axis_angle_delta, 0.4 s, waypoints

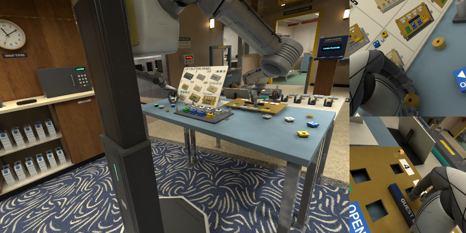R 699 -168 872, -1 0 -100, 84 54 0, 41, tips 12 10 134, 18 88 136, 7 47 73, -11 44 64. L 497 388 866, 0 0 -100, -87 50 0, 17, tips 16 -32 134, 26 -65 135, 7 -65 134, -11 -46 60. Base. Camera -352 -622 1196, 61 72 -33, 74 -66 -9

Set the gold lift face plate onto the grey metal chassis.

right position: -1.5 3.0 6.1; rotation: 0.45 -0.89 -0.02 0.3; gripper: 2.6; thumb: 0.1 2.4 -0.3; index: 0.0 -2.1 -0.3; middle: 0.0 0.1 -0.5; ring: 0.0 0.2 -0.4
left position: 0.0 0.0 0.1; rotation: 0.70 -0.71 -0.01 0.1; gripper: 0.3; thumb: -0.5 -1.9 -0.6; index: -0.2 1.1 -0.4; middle: 0.0 0.7 -0.2; ring: 0.0 0.0 0.0
base: 0.0 0.0 0.0
